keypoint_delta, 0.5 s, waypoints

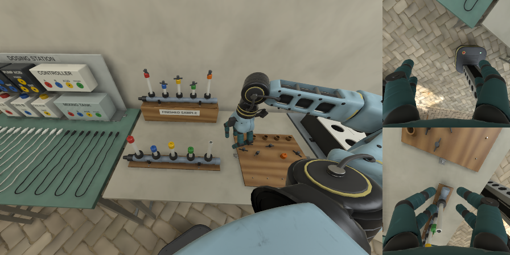R 173 406 317, 0 100 0, 31 0 -95, 36, tips 19 -26 131, 19 26 131, -19 27 131, -19 -27 131. L -463 320 -24, 0 100 0, 87 0 49, 112, tips 19 66 131, 19 -66 131, -19 -66 131, -19 66 131. Base. Head -29 47. Camera 1388, 0 73 68, 100 0 0

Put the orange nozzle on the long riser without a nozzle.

R707560511502500498500501507t500500500i500500500m500500500r500500500 L500500500500500500500500500 B500500500 E500500
